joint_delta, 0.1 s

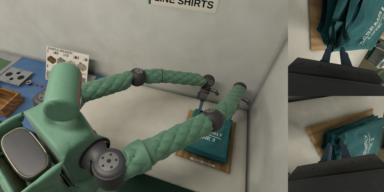R joints 89 19 -122 32 111 -99 -103, 995 -386 896, -44 -18 -88, -81 -34 47, 27. L joints 83 -6 -99 35 -62 92 -28, 915 -193 898, -44 -18 -88, -81 -33 47, 27. Torso joints 708. Base. Camera -92 -608 2059, 50 49 -72, 70 -72 0

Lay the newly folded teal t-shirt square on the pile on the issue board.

R515498472506534538497500 L510501489504484484501501 B500500500
